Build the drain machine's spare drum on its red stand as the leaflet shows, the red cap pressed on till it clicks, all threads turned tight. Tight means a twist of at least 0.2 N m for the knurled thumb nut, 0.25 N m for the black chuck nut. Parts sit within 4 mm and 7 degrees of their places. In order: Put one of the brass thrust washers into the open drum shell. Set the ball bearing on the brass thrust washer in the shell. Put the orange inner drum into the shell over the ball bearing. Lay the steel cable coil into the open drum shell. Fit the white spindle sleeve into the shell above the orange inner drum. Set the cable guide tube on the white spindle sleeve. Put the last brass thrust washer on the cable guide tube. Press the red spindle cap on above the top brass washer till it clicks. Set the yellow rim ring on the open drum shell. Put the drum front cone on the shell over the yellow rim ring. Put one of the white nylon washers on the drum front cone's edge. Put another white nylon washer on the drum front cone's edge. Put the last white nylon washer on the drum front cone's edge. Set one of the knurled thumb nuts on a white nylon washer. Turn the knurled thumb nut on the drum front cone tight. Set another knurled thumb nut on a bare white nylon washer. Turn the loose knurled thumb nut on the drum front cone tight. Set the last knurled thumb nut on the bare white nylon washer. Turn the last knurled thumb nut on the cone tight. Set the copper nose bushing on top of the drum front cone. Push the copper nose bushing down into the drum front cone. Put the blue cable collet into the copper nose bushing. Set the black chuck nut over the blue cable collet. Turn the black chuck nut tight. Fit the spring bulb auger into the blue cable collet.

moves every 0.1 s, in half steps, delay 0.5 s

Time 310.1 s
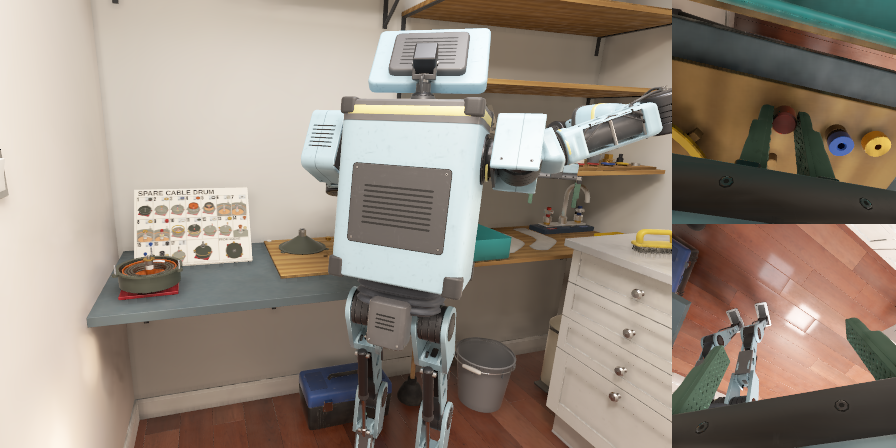C515 R670563568500600501590500456110e689493495 L571631668500600500531500405021e505560635

L399484451
L399488449
L399488449498500499500
L399490449
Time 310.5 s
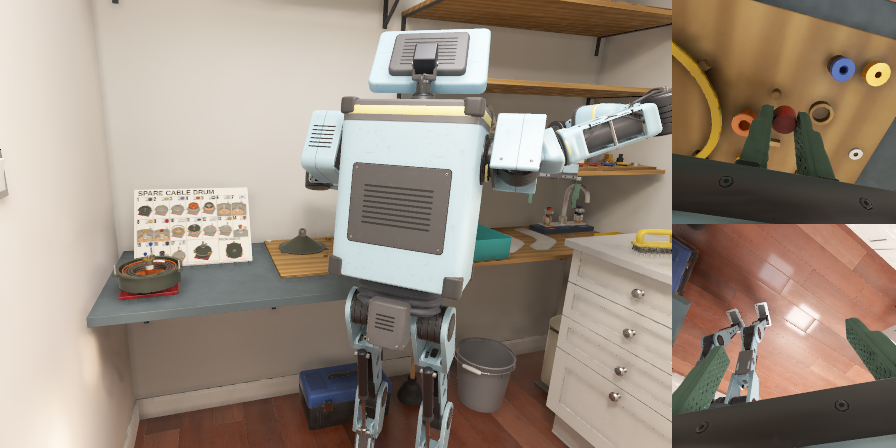C515 R670563568500600501590500456110e689493495 L555620661500600501531501405021e485556636

L399490451
L402490453
L402488453
L400488453
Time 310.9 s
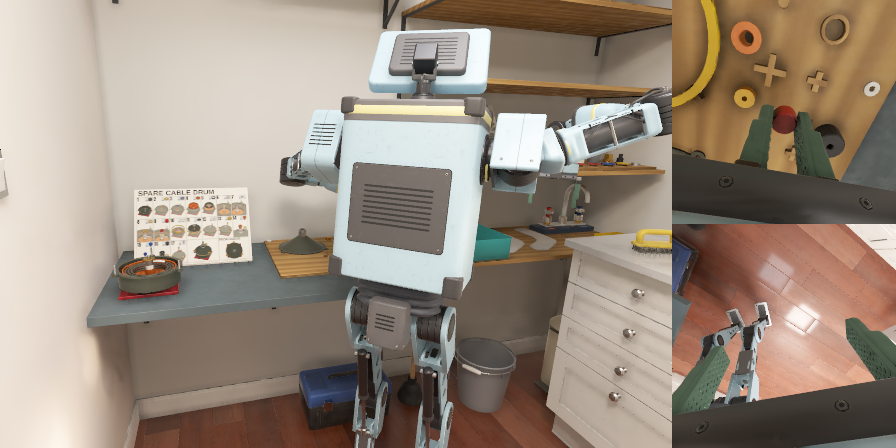C515 R670563568500600501590500456110e689493495 L533617651500600501531501405021e463551630

L400488453
L402490453
L401490451498498501500
L401488451e455424409
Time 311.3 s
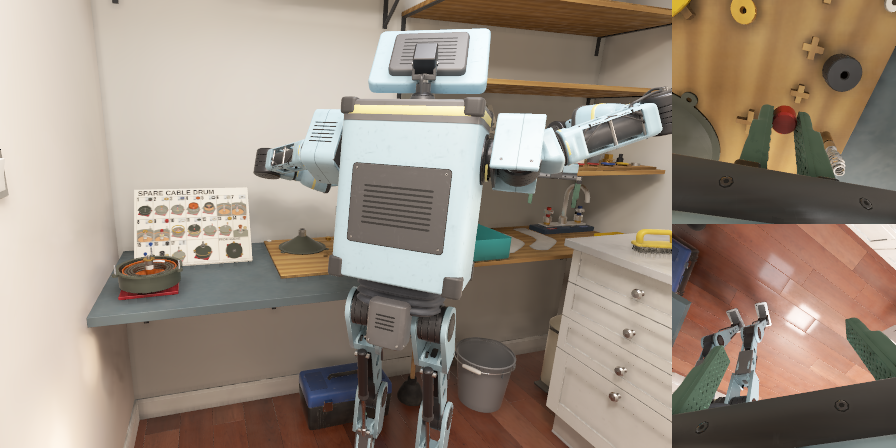C515 R670563568500600501590500456110e689493495 L512614640500600501531501405021e442543618

L402488453
L402490453
L399490451
L400488453
